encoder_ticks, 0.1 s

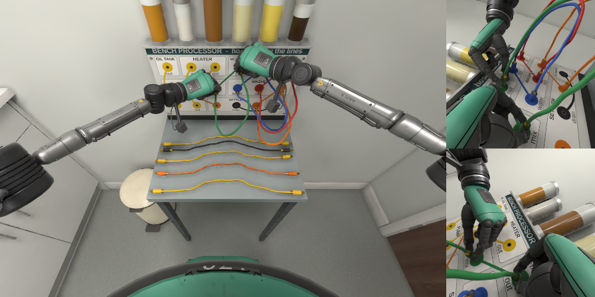R joints 62 40 -66 86 -89 12 124, 655 -52 248, 70 28 -66, 22 80 56, 1, tips 7 34 124, 17 54 126, 7 45 63, -10 43 56, -22 42 51. L joints 56 33 -67 72 -36 16 62, 653 29 170, 68 -36 -64, -11 82 -57, 1, tips 12 -35 124, 16 -58 126, 6 -45 62, -10 -43 56, -22 -42 51. Torso joints 311. Base. Head 0 50. Camera 102 0 578, 60 0 -80, 0 -100 0
2749,2504,1300,3021,1039,2190,3457,1,7,34,124,17,54,126,7,45,63,-10,43,56,-22,42,51,2691,2420,1284,2869,1644,2234,2753,1,12,-35,124,16,-58,126,6,-45,62,-10,-43,56,-22,-42,51,311,0,0,2048,2049,2617

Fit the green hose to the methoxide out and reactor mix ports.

2748,2502,1301,3019,1042,2191,3453,2,7,33,124,17,56,126,7,45,63,-10,43,56,-21,41,51,2691,2420,1283,2868,1644,2234,2753,3,12,-34,125,16,-60,126,6,-45,63,-10,-43,56,-22,-42,51,311,0,0,2048,2049,2616
